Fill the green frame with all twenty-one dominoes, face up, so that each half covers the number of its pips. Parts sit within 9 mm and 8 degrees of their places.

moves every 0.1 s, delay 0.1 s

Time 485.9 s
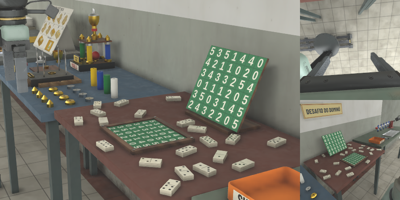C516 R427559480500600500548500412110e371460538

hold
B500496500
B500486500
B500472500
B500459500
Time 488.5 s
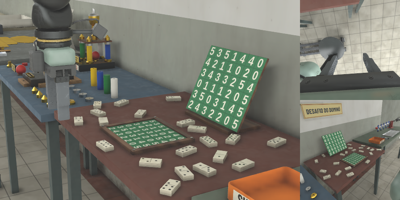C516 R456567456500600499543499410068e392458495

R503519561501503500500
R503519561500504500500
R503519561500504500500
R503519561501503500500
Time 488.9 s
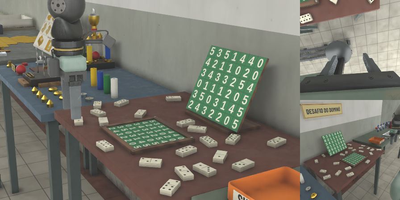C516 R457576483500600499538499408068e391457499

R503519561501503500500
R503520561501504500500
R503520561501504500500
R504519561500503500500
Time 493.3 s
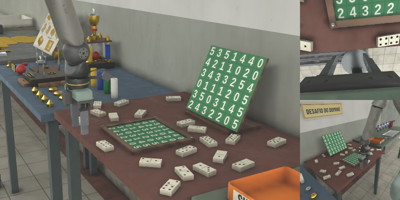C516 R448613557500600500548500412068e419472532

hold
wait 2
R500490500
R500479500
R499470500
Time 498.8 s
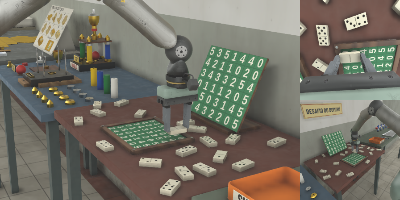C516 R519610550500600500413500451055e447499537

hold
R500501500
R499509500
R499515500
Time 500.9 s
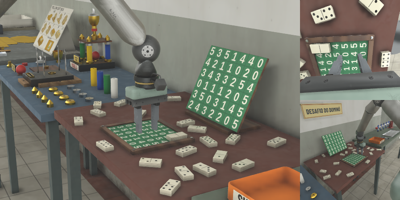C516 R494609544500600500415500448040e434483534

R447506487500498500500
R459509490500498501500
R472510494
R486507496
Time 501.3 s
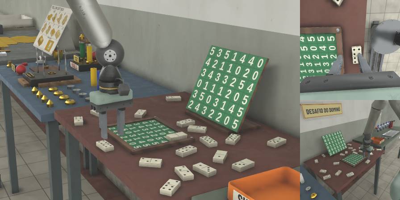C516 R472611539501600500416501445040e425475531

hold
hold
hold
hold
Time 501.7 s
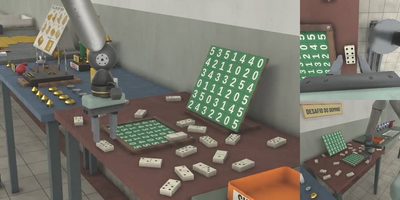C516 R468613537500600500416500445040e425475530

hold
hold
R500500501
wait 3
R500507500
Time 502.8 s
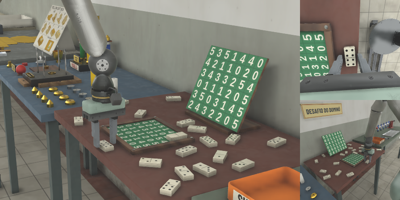C516 R468617538500600500416500445040e428477531

hold
hold
R500499500
R500490500
R502480501
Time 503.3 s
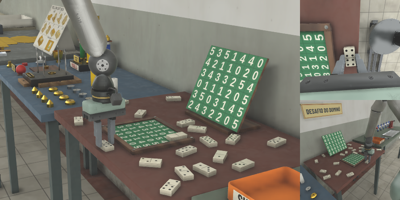C516 R468617538500600500416500445027e428477531

R513478506
R528481514500501500500
R543487521500502500500
R553492526500503500500
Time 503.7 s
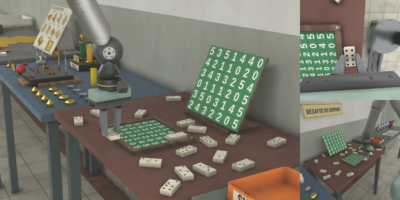C516 R474608541500600500416500446027e424475531

R558498529
R558501529500502499500
R555504527500503499500
R549506524
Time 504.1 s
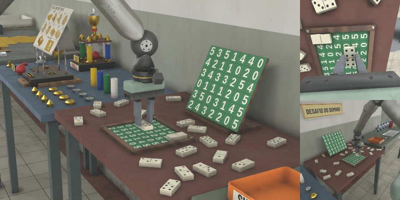C516 R498606553500600500414499449027e434486539

R538508518500502499500
R527508513
R514506507
R504502502501500500500
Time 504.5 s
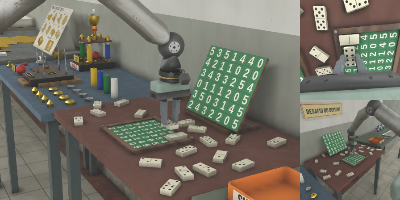C516 R516609561500600499413500451027e443499544

hold
hold
R500509500
R501516500
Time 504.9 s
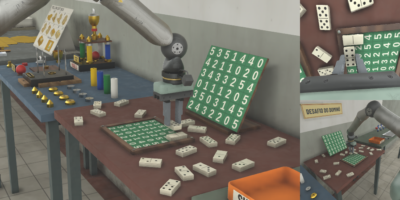C516 R517610562500600500413500452027e444500543

R502513499
R502505499
R501501499
R501501500500500500510
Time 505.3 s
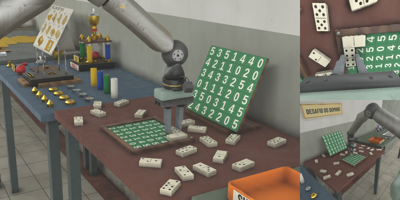C516 R517614561500600500413500452027e446503544

R500500500500500500509
hold
hold
R500499500
R500493500
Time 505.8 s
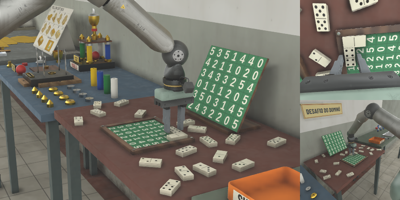C516 R517615561500600500413500452036e446503544

R502486499500501500504
R509488494
R519495488500502500500
R530499482500504500500
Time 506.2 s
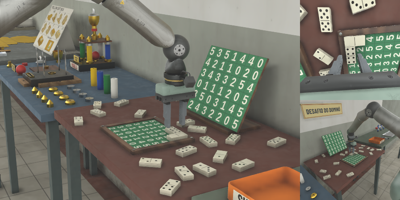C516 R519610560500600500412500452040e446502543

R536498478500505500500
R537500477500505500500
R534504479500505500500
R526508484
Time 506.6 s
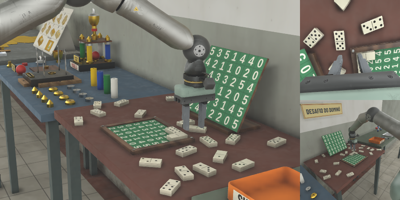C516 R534610551500600500409500458040e454511538

R518509489500502500500
R509505495
R503502499
R500500501500500499500
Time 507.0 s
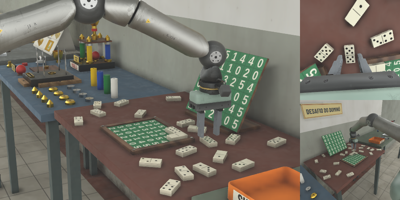C516 R542613546499600500408499462040e459520534

R500500500
hold
hold
hold
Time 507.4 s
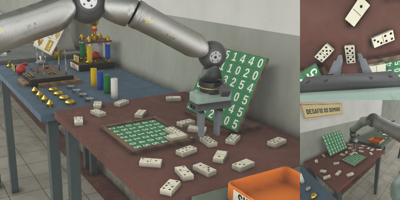C516 R542613546500600500408500462040e459519534

R500508500
R500514500500499500500
R499511500
R499503500500500500460
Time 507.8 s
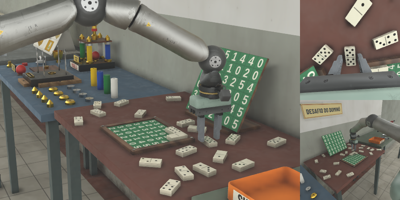C516 R542617546500600500408500461040e460521534

R500500500
hold
hold
R500499500
R500490500
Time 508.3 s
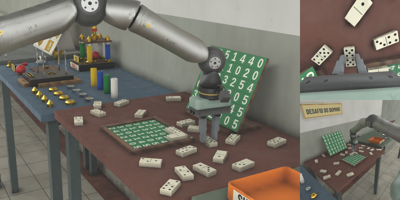C516 R542617546500600500408500461027e460521534

R498480499500498500500
R489478498500489500500
R479482496500478500500
R467487494500467500500
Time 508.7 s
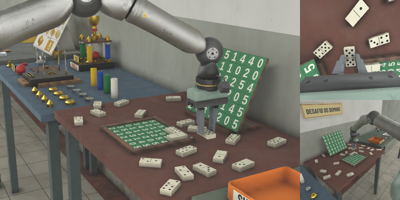C516 R539609546500600500413500451027e458515534

R458492492500459501500
R455495491500455501500e480460482
R455497491500454501500e481464479
R455500491500455500500e482469480
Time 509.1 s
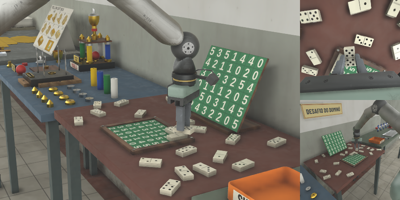C516 R521606542500600500459500409027e449497529

R455503492500455500500
R458504492499457501500
R462505492499461501500
R471507494500470501500
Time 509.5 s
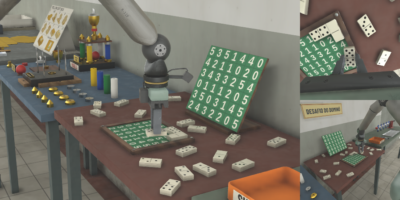C516 R502607539500600500524500403027e441485520

R480507496500479500500
R490505498500489500500
hold
R500500500
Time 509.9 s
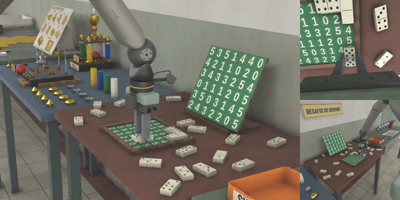C516 R494610537500600500549500413027e439482517

hold
R500501500
R500509500
R499515499
R499512498
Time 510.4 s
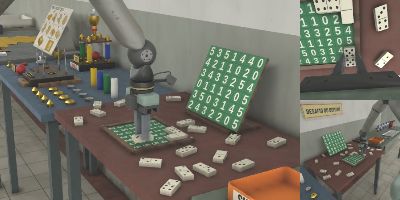C516 R494611537500600500548500413027e440483517

R499505498
hold
R500501500500500500510
R500501500500500500509
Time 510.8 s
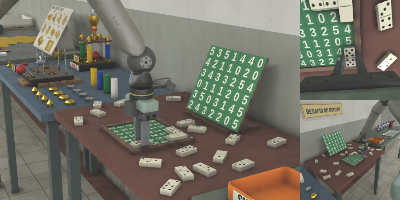C516 R494615536500600500548500412027e441484517

R500500500
hold
R500498500
R500492500
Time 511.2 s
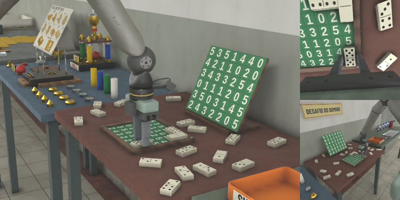C516 R494615536500600500548500412036e442485517

R502487501500501500504
R509489508500505500500
R519495516500510500500
R530497525500516500500
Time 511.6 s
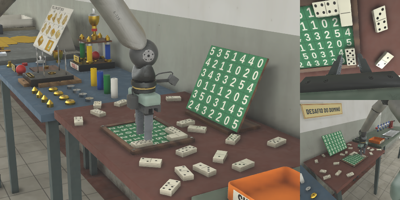C516 R497610539500600500544500410040e440483518

R537495531500520500500
R540496534500521500500
R540498535500521500500
R540501534500521500500
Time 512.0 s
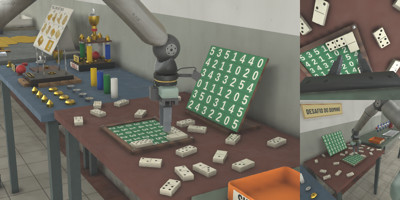C516 R513609552500600500515500401040e446492527

R540503534500521499500
R538504532500520499500
R534505529500518499500
R527508522501514499500
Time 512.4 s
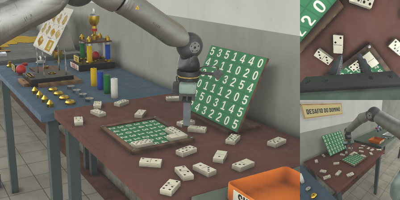C516 R529610567499600499484499401040e453509537

R519509516501510499500
R511505508
R504502503500501500500
hold
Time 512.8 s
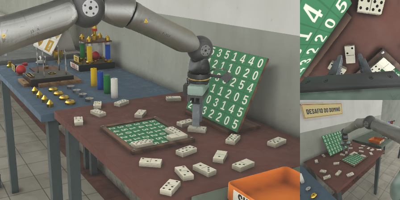C516 R536613573500600500472500404040e457523541

hold
hold
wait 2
R499499499
hold
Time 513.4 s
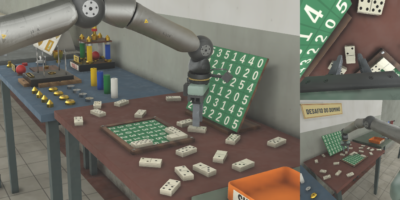C516 R536613572500600500472500404040e458523541

R500500500
hold
hold
R500507500
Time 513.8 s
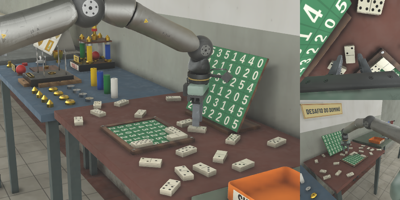C516 R536613572500600500472500404040e457523541

R501514499500501500500
R501511499
R500504500500500500460
hold
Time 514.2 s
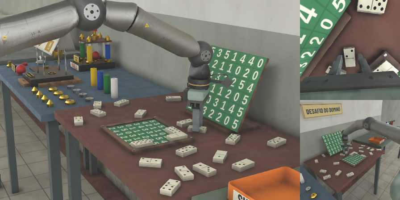C516 R536617572500600500471500404040e458525541

hold
hold
R500498500
R500489500
R499480499500498499500
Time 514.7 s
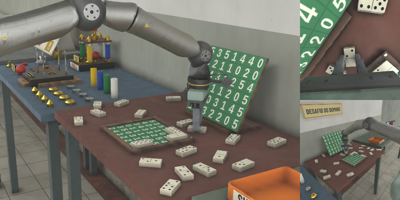C516 R536617572500600500472500404027e458525541

R492479495500490499500
R484483491500479500500
R475488486500467501500
R469493483500458501500
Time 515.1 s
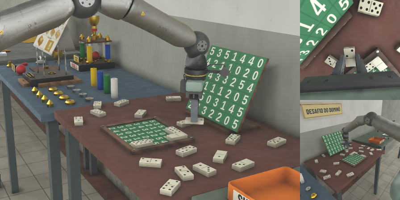C516 R533609570501600500487500401027e455515539

R466495482500455500500
R466496482500455500500
R466498482499454501500
R467500481499454501500
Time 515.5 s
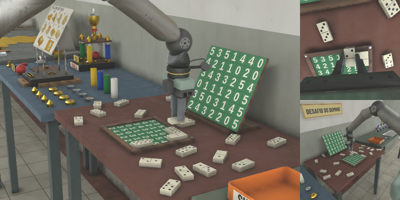C516 R519606562501600501551500414027e449498530

R466500481500455500500
R466500482500455500500
R466502482500454501500
R467504482500455501500e493486473
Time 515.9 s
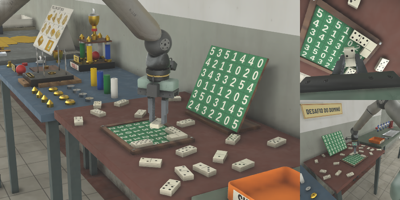C516 R504606554501600500594499467027e444488520

R469504482500458500500
R472504484500462500500
R478506488500469501500
R485507492500479501500
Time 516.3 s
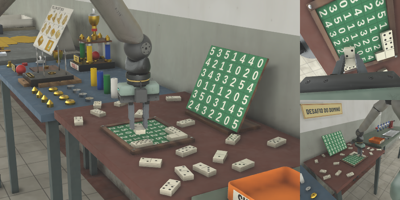C516 R490608547501600500595499530027e441482510

R492505496500489500500
hold
hold
hold
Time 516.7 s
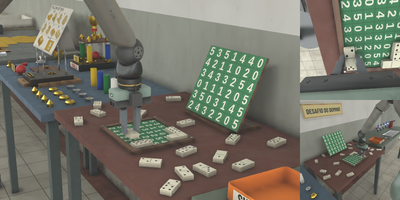C516 R486610544500600500587500549027e441482507

hold
R500508500
R500515500
R500513499
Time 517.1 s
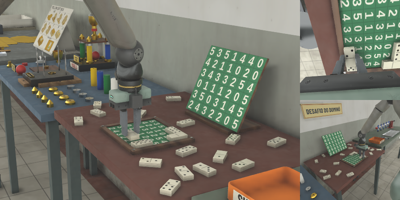C516 R486612544500600500587500548027e441483508

R500505497
R500502497
R500501498500500500510
R500500499500500500509
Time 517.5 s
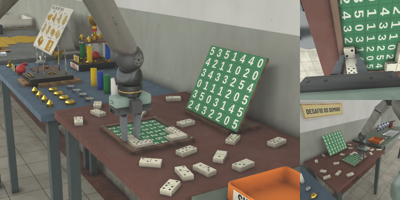C516 R486615544500600500587500548027e443484508

hold
hold
R500499501
R500492500
R499486502500500500504
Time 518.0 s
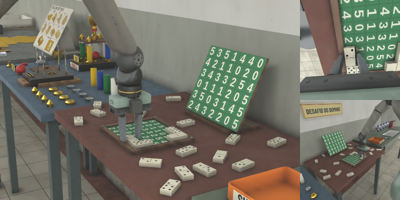C516 R486614544500600500587500548036e443484508

R495490513500502500500
R491496527500504500500
R485497540500505500500
R481496549500506500500
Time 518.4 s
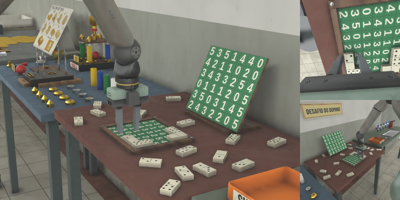C516 R483610552500600500589500545040e440482511

R480496554500507500500
R480497555500507500500
R480498554500507500500
R479499554500507500500
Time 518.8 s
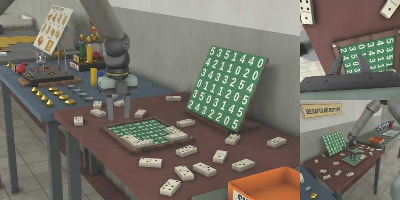C516 R474609575500600500593500536040e437483525

R479499554500506500500
R480500554500506500500
R480502554500507500500
R480502554500507500500
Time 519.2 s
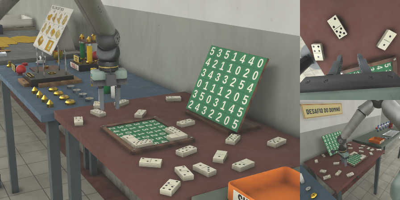C516 R465609599500600500597500526040e434486540

R479502554501507500500
R480503553501507500500
R482504550500506500500
R483505546500505500500
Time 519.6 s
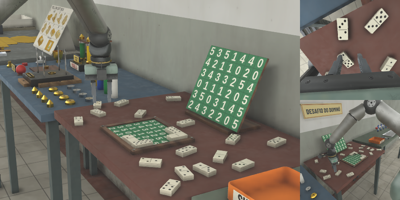C516 R456610623500600500599500515040e430494555

R486507536501504500500
R491508524501503500500
R496505512500502500500
hold
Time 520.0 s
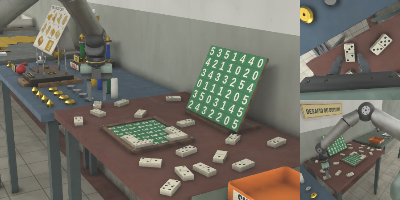C516 R451613636500600500600500510040e426502566

hold
hold
R501507501
R501513501
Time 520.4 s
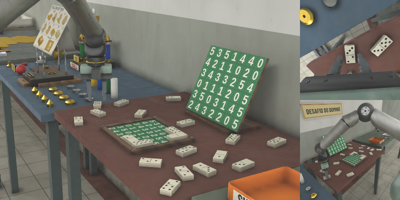C516 R451613637500600500600500509040e426503567

R500511501
R500504500500500500460
hold
hold
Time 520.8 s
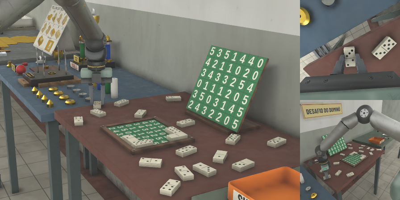C516 R451617637500600500600500509027e427505568

hold
R500498500
R500490500
R501480498
R504479488500498500500
